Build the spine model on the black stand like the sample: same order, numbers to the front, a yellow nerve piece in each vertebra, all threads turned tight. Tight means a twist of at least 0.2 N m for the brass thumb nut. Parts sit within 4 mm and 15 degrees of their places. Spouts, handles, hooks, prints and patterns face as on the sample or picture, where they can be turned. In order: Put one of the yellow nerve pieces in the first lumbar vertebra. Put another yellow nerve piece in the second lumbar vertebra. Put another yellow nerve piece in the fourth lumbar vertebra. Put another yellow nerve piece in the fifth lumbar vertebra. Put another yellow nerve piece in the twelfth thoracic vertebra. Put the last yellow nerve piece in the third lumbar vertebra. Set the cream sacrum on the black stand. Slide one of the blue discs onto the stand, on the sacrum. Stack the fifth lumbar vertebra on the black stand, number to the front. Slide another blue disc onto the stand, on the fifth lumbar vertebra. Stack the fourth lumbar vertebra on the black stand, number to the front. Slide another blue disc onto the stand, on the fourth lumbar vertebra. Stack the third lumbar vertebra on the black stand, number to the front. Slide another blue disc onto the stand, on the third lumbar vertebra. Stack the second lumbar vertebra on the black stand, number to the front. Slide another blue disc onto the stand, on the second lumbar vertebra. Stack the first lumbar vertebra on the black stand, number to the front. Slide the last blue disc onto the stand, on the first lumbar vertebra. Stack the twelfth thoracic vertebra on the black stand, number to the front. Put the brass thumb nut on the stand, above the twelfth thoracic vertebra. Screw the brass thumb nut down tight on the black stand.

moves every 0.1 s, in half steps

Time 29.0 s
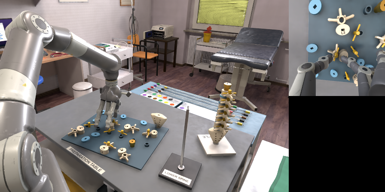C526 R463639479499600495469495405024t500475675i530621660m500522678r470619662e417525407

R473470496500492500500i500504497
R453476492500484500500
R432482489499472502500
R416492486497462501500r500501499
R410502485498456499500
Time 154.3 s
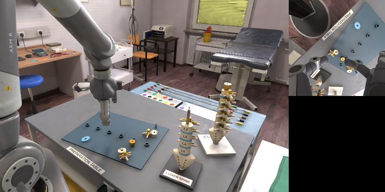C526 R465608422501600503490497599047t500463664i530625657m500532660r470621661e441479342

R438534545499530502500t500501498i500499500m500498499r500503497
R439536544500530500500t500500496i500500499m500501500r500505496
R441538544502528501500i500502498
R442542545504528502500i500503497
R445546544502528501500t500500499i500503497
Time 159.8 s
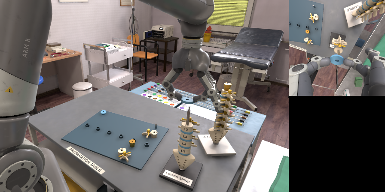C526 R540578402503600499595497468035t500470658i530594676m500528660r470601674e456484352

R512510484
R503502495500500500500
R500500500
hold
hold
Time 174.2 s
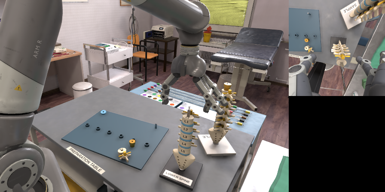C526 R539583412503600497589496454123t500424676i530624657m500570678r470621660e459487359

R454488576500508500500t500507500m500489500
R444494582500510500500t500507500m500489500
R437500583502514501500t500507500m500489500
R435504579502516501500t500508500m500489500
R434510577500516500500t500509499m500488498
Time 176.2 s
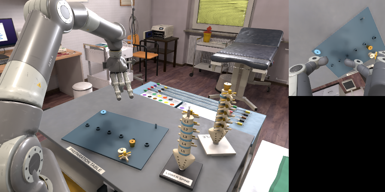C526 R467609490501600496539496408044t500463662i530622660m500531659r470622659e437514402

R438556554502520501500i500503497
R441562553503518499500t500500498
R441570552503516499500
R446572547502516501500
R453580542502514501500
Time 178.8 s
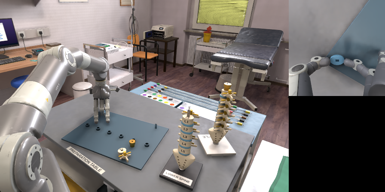C526 R444653510501600497513497401037t500470658i530620661m500530660r470621660e428552420

R501456498t500511495i500492506m500482492r500492506
R505424489499496502500i500492506r500492506
R511404477499492502500i500492505m500482493r500492506
R524392460500488500500i500492505r500492505
R530394443500486500500i500492505r500492505
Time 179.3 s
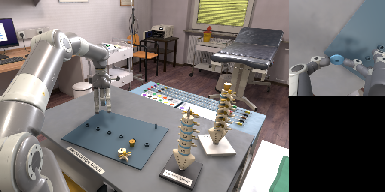C526 R446632506500600498518498402036t500470658i530608669m500529660r470610669e428535414

R537400429500484500500i500492505r500492505
R543410421498484499500i500492505r500492504
R548418415498482499500i500493504
R552426412497480501500
R556430407497480501500r500496502
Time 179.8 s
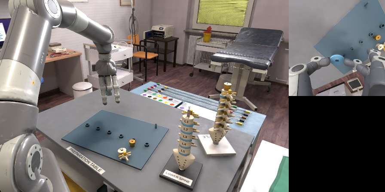C526 R458608484500600499534499406036t500470658i530598675m500529660r470599674e431507395

R561436407498478499500
R563442408496478498500
R563444406496478500500
R568448406497478501500
R572450406498478499500
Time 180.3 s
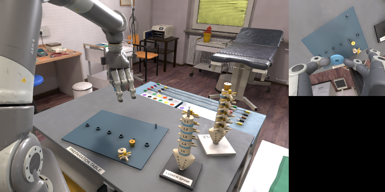C526 R475592459501600499553499415036t500470658i530597676m500529660r470596676e437491374

R574452407498476499500
R578456409497476501500
R581460411497478501500
R585462412498480499500
R588464416498480499500
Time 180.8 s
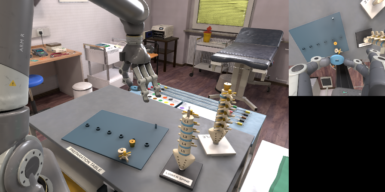C526 R496580435501600499570499429036t500470658i530597676m500529660r470596676e442483356

R591468418497480501500
R594472421497480501500
R598476423498482499500
R599484424498484499500
R601490429500486500500
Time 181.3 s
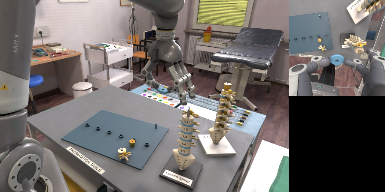C526 R522573413501600499582499442036t500470658i530597676m500529660r470596676e448482351

R595502437500488500500
R581514448498490499500
R552524467
R528528485501498498500
R510518494
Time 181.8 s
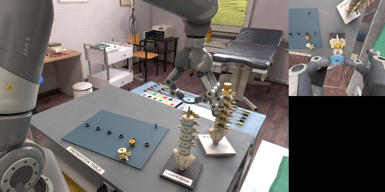C526 R541577401500600499586499449036t500470658i530597676m500529660r470596676e456485355

hold
hold
hold
R501508498498500499500
R501516498497498501500
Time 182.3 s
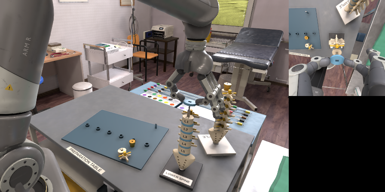C526 R541579401501600499586498449036t500470658i530597676m500529660r470596676e456485355

R500520500
R502518501
R500518500
R500518500
R500520500
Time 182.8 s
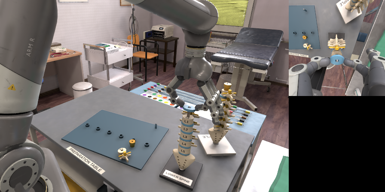C526 R541584401500600498586498450036t500470658i530597676m500529660r470596676e458486357

R500520500
R500520500500506500500
R500520500500510500500
R500518500500508500500
R500514500500506500500
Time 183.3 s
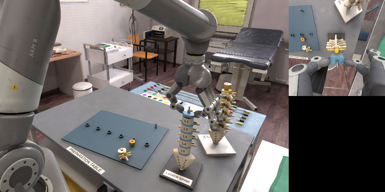C526 R541589401500600498584499445036t500470658i530597676m500529660r470596676e459487359

R500508500
hold
hold
Rt500509499i500501499m500486496r500501499
Rt500496511i500508495m500500509r500508495
Rt500471521i500516491m500530521r500517491
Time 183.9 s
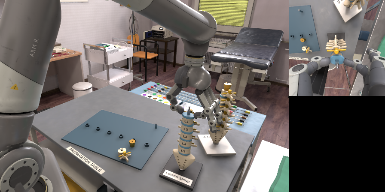C526 R541590401500600498583498444036t500470661i530599675m500528662r470597675e459487359

Rt500444517i500520488m500555518r500517490
Rt500447509i500517488m500557508r500519487
Ri500510492r500515488
Rt500484497i500508493r500511491
Rt500491497
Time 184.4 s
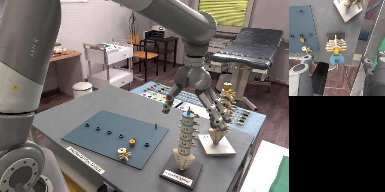C526 R541590401500600498583499444152t500413678i530621660m500589679r470623658e459487359

hold
R495498493t500505499m500492500
R488494483t500510499m500488499
R477488473t500511499m500489499
R464486465t500509499m500490499
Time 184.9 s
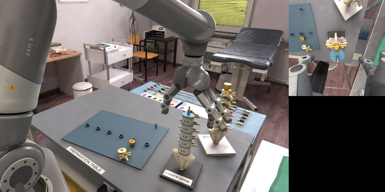C526 R538589397500600498583498444137t500419676i530624657m500579678r470625657e456485355

R457486466t500507500m500488500
R457488475500502500500t500507500m500488500
R459494484499506502500t500506500m500488500
R461498490496510503500t500507499m500488500
R454500498496518503500t500507499m500488500
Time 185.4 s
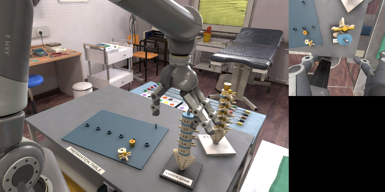C526 R527587391500600497580498441111t500428676i530624657m500562678r470625657e449481345

R444504506496526505500t500508499m500488500
R436510513495534506500t500509500m500488500
R436516522492540507500t500509500m500488500
R440522527494542508500t500510500m500489500
R445526531493544510500t500510500m500495500
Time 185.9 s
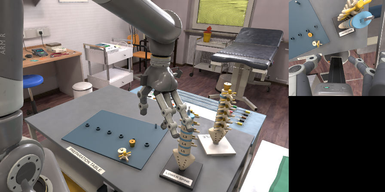C526 R510590395494600493557498418082t500440676i530624657m500544678r470625657e445480343

R449528531495546511500t500510500m500496500
R455528534497548512500t500509500
R457530533497548512500t500512500
R459534534497548510500t500502500m500495499r500499501
R461536534499548511500t500507500i500495504m500487498r500495504e499510533
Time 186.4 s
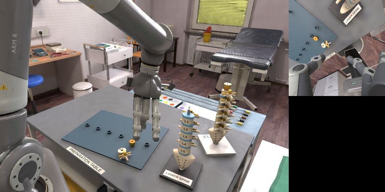C526 R497599404481598495514497401064t500453676i530624657m500540678r470625657e446482351

R465536532501548512500i500501499m500500501r500501500
R467540531501550512500t500508499i500498501m500494499r500499501
R470544530501550512500t500503500i500503498m500507501r500503498
R473546529504548511500t500501500
R473550529505546509500
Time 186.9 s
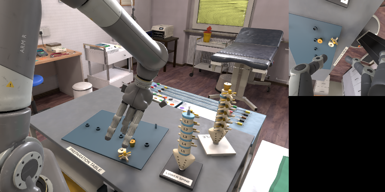C526 R488610413470595506468496405057t500458676i530625657m500538678r470625657e447485359

R474552525506546510500
R477556524507544508500
R480562523507542508500
R481566520507540508500
R487566514506536505500
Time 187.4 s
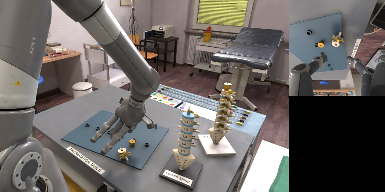C526 R482626421469592524432496426059t500458676i530625657m500540678r470625657e450489367

R492560507505528503500
R496548503504518500500
R498536499504510500500
R498522499502504501500
hold
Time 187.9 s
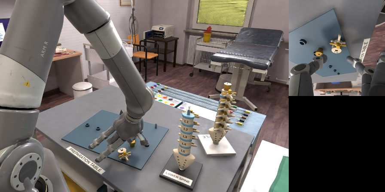C526 R480639422471591531421497438059t500458676i530625657m500540678r470625657e453493374

hold
hold
hold
R500512500t500501500m500499500
R500526500t500504500i500499501m500494499r500499501
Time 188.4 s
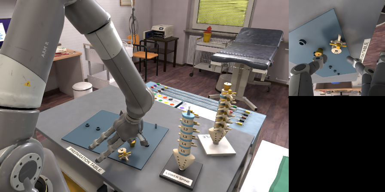C526 R480639422472591531422497438059t500458676i530625657m500540678r470625657e454493374

R500532500t500503500i500500499m500497500r500500499
R500532500t500503500i500499500m500496500r500499500
R500526500t500508499i500497503m500490498r500497503
R500520500t500501500i500501499m500498500r500503497
R500512500t500505499i500498502m500493499r500503497
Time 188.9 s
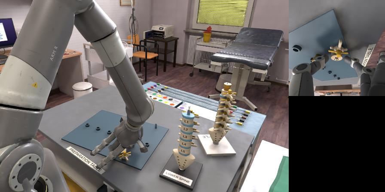C526 R480647422471591531422497438044t500464675i530624658m500531677r470621661e457498380

R501506498t500505500i500501499m500496501r500504496
Rt500504501m500499501
R500500500t500504499i500503497m500495499r500499501
Rt500502501i500503497m500498501r500501499
Rt500504500m500496500
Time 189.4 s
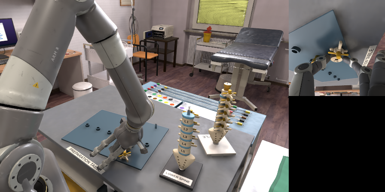C526 R480648422471591531422497438036t500468675i530620661m500527677r470623658e458498380

Rt500500501m500502501r500501499
Rt500503499i500503497m500495498r500499501
Rt500507498i500499500m500488496r500494505
Rt500510497i500495504m500483495r500493506
Ri500494505r500492506
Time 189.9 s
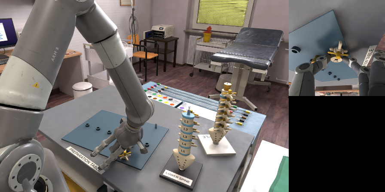C526 R480648422471591531422497438032t500470675i530614666m500525677r470619661e458498380

Rt500511497i500495504m500484495r500492506
Rt500512497i500496503r500492506
R500496500r500492505
R500478500i500497502r500492505
R501458498500498500500r500492505
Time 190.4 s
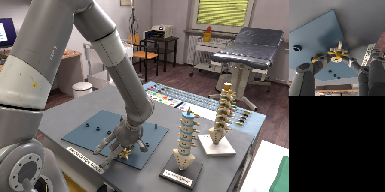C526 R480645422471591531422497438032t500470675i530609670m500525677r470607669e457497379

R502438496500488500500r500492505
R504424497500478500500r500492505
R509410491500464500500i500499501r500492504
R513400482500452500500
R521398475500444500500
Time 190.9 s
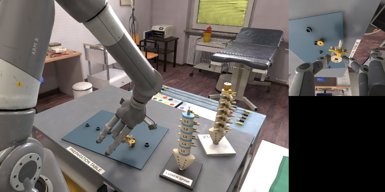C526 R482621419464591522444498417032t500470675i530607671m500525677r470597675e451488366

R526404470500438500500r500497501
R529412468497436501500
R532416467497434501500
R539420466499432502500
R546426465499432502500
